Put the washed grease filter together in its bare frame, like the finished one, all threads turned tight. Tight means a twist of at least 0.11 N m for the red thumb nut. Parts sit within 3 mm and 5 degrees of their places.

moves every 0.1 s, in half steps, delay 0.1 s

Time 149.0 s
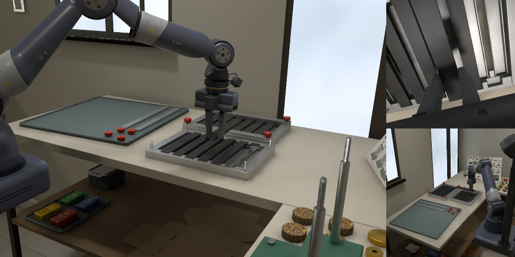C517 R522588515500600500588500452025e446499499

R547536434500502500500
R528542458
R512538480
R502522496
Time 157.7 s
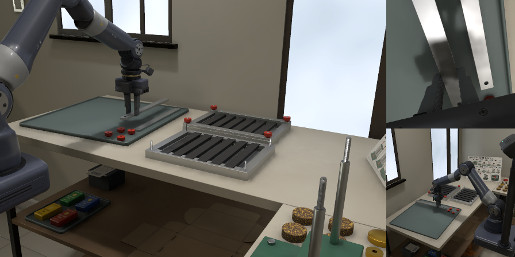C517 R450595599500600499591500458023e411491540

R508460472502502500500
R519460442502516500500
R531472416502534498500
R537486400502550498500
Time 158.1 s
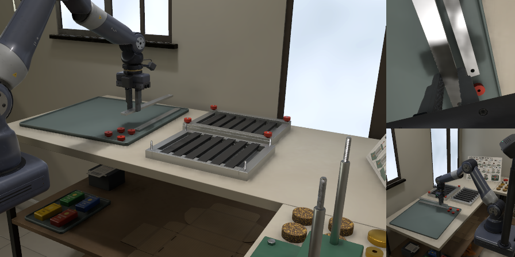C517 R454588588500600500584500446023e411484531

R537494394500560500500
R537498392500568500500
R537498396500570498500
R537498396500572498500
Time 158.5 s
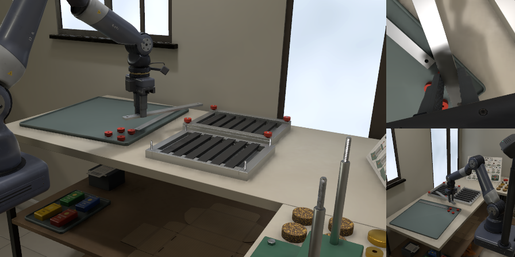C517 R463588563501600500543500410023e412478520

R537498398500572498500
R537496396500572498500
R537498398500572498500
R537498396500570498500
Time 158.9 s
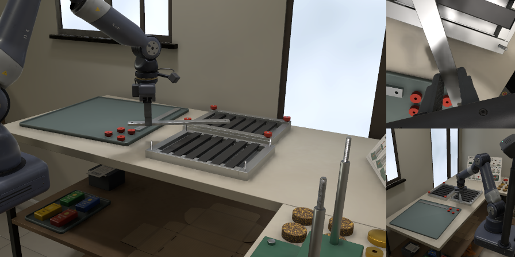C517 R472588541501600500489501401023e414476509

R539498394498566498500
R537500396498556498500
R533504408498544498500
R525510428498524498500
